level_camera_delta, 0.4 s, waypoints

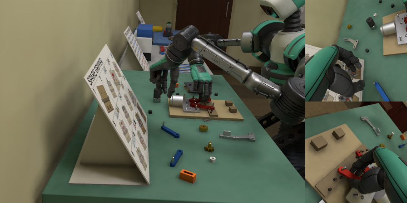R 227 405 1174, 0 100 2, 32 1 -95, 9, tips 15 34 125, 23 58 126, 6 58 125, -11 43 56, -22 42 51. L 62 314 952, 0 100 1, 48 1 -88, 26, tips 15 -26 124, 24 -68 126, 6 -67 125, -10 -40 66, -21 -39 60. Base. Camera 446, 2 35 94, 100 -5 0

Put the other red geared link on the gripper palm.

R500505500499501500491t502515495i498491497m500494497r501499500l500500500 L500500500500500500501t500500500i499501499m500500500r500500500l500500500 B500500500
